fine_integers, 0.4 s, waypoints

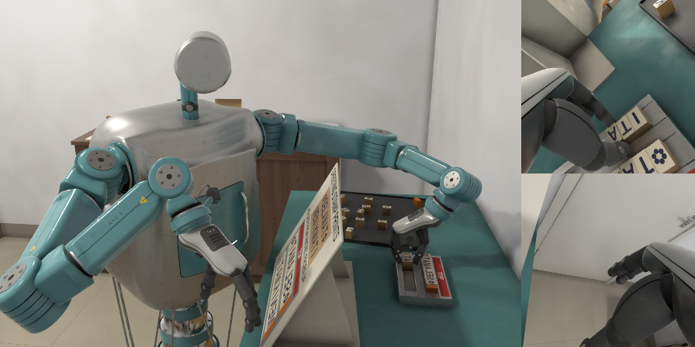R 468 -239 176, 0 0 -100, 100 0 0, 96, tips 15 -12 123, 21 106 124, 4 106 125. L 470 324 39, 1 0 -100, 81 58 1, 12, tips 15 -28 124, 15 -65 125, 6 -44 63. Base. Camera 1032 -710 650, -68 66 -32, 71 71 -3
46787,-23857,17622,-22193,-22215,-23,9600,1501,-1200,12308,2122,10562,12426,404,10631,12533,46956,32441,3926,14303,27845,110,1160,1483,-2817,12409,1549,-6520,12507,607,-4434,6309,0,0,0

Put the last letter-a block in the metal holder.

46787,-23853,17621,-22192,-22215,-23,9600,1500,-1198,12308,2123,10560,12426,403,10630,12534,46950,32430,4030,14304,27845,107,1316,1491,-2694,12403,1539,-6557,12498,606,-4437,6301,2,0,0
